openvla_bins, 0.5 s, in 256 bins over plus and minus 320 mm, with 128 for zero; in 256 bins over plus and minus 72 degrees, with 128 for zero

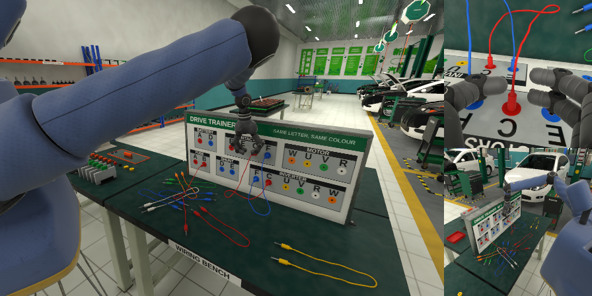R 131 26 998, 14 91 39, -86 -8 51, 25, tips 0 -25 159, 15 23 160, -15 23 160. Base. Camera 642, 1 -94 -34

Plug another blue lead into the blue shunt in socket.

89 150 135 133 164 143 41 128 128 128 128 128 128 128 128 128 128 128 128
